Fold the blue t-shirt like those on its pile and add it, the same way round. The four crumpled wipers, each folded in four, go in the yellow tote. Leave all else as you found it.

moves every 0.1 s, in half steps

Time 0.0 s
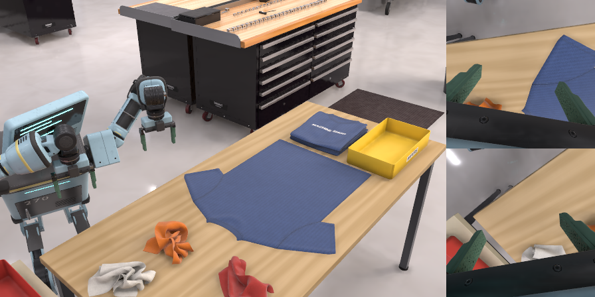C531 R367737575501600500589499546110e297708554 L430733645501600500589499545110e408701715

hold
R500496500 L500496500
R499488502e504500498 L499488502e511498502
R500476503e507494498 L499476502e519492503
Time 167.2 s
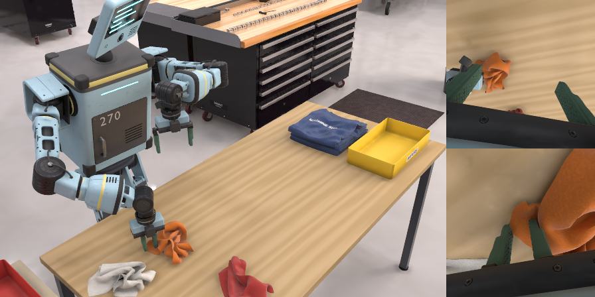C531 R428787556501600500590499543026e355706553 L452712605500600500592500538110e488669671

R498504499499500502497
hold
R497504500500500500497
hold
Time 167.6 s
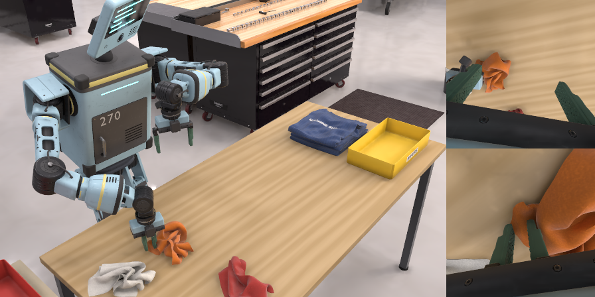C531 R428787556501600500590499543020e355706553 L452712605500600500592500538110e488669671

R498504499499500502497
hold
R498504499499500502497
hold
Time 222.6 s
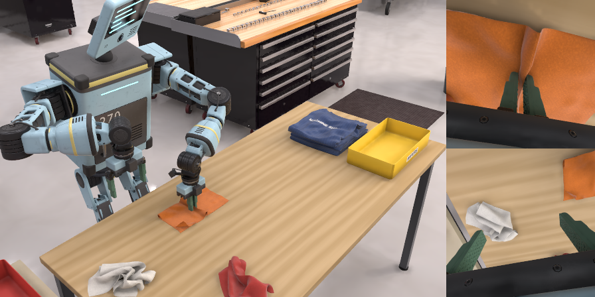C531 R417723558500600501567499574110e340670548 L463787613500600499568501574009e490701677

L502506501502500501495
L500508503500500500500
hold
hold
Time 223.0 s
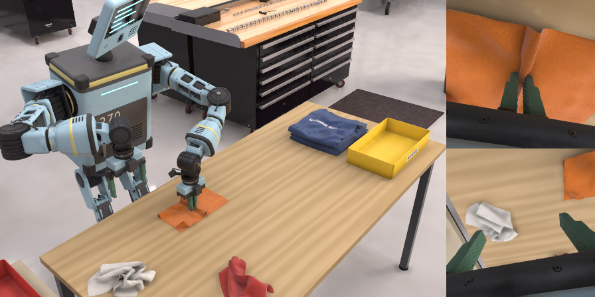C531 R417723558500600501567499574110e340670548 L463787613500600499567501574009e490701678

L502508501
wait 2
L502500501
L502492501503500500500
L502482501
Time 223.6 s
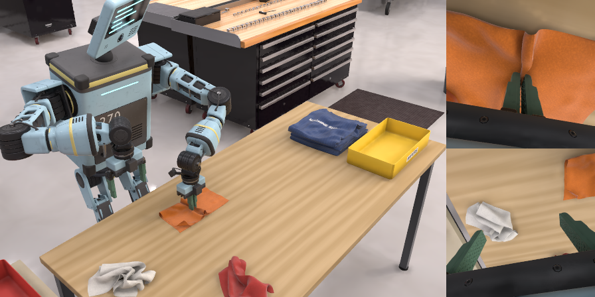C531 R417723558500600501567499574110e340670548 L464787613500600500567500574004e491701678

L502472501e506478500
R500500500 L502466501
L500466500502500501500
L500460500502500501490
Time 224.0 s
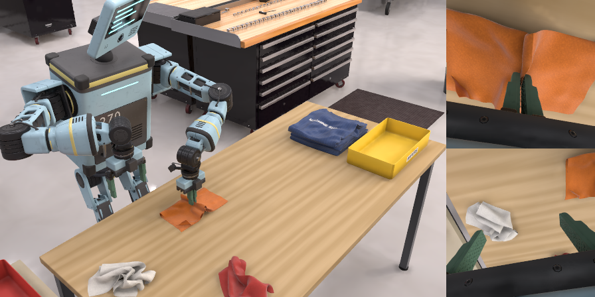C531 R417723558500600501567499574110e340670548 L464780613500600500567500574004e492697678

L502454501
L500448500
L500446500
L500446500e504466501
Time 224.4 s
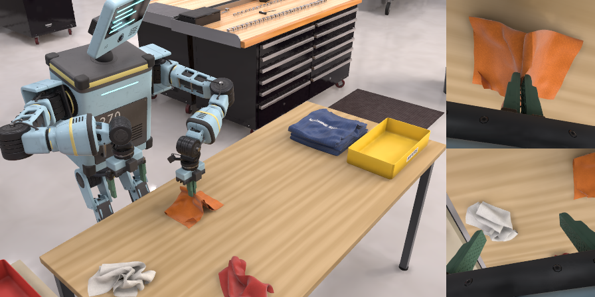C531 R417723558500600501567499574110e340670548 L464769613500600500567500574004e494691679

L500446500e504464501
L500446500
L500446500
L500444500
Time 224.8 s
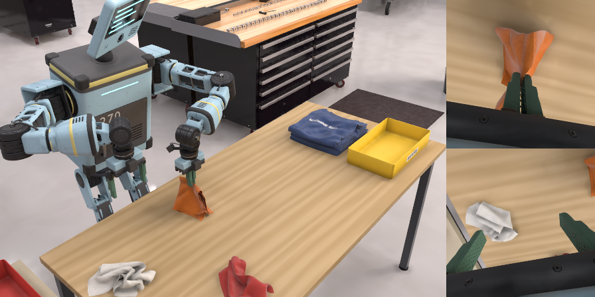C531 R417723558500600501567499574110e340670548 L464757613500600500567500574004e495684680

L500446500501500498500
L500446500
L500446497
L500458500
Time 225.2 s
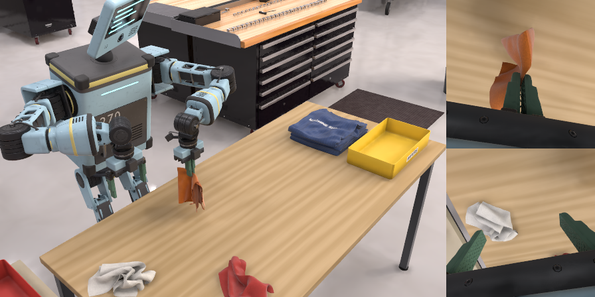C531 R417723558500600501567499574110e340670548 L464745613500600501567499574004e495678681

L500470500e499478502
L500484500
hold
L500502500
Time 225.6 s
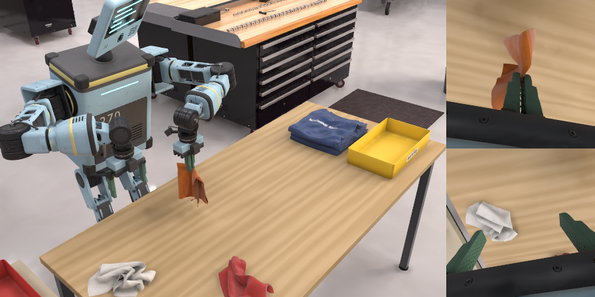C531 R417723558500600501567499574110e340670548 L464741613500600501567499574004e495675681

hold
hold
hold
hold
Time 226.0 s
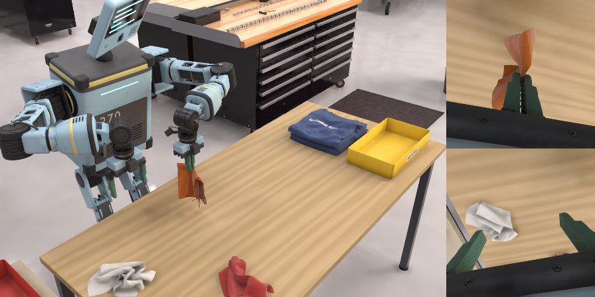C531 R417723558500600501567499574110e340670548 L464741613500600501567499574004e495675681

hold
hold
hold
hold
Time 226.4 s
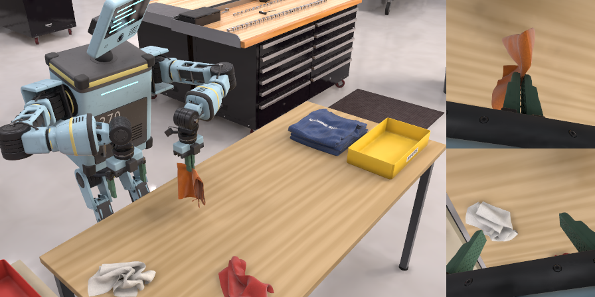C531 R417723558500600501567499574110e340670548 L464741613500600501567499574004e495675681

hold
hold
hold
hold
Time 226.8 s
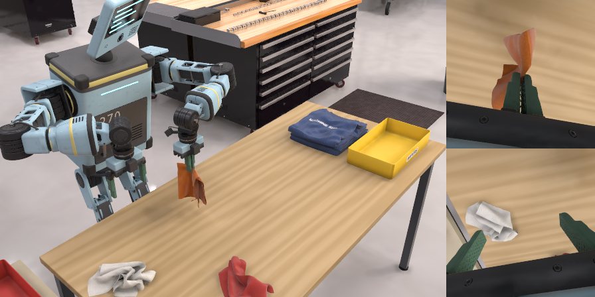C531 R417723558500600501567499574110e340670548 L464741613500600501567499574004e495675681

hold
hold
hold
hold
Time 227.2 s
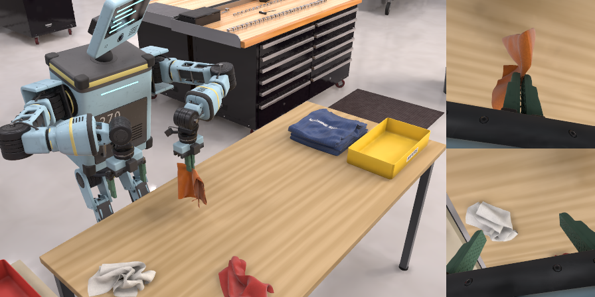C531 R417723558500600501567499574110e340670548 L464741613500600501567499574004e495675681

hold
hold
hold
hold
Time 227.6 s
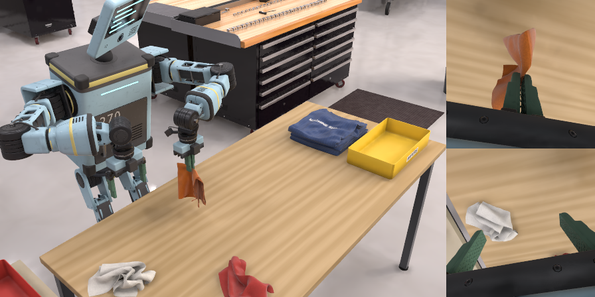C531 R417723558500600501567499574110e340670548 L464741613500600501567499574004e495675681

L504488501
L510476504
L516462503
L521454503
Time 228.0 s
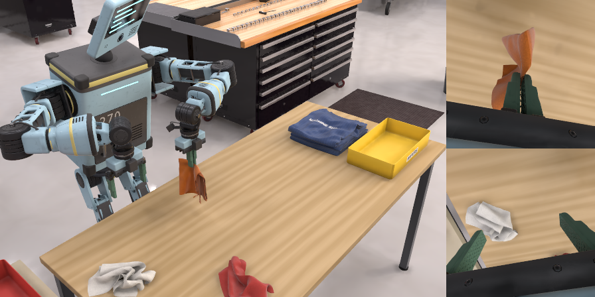C531 R417723558500600501567499574110e340670548 L466735613500600500567500574004e496673683

L524448503
L521448503
L519458503
L513470503
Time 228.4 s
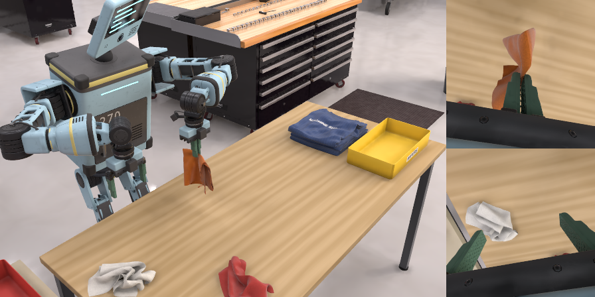C531 R417723558500600501567499574110e340670548 L471725614500600500567500574004e496669685

L507486501
hold
hold
hold
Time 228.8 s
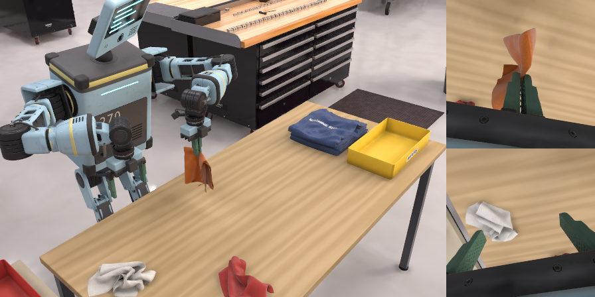C531 R417723558500600501567499574110e340670548 L471724614500600501567500574004e496668685

hold
hold
hold
B500501500
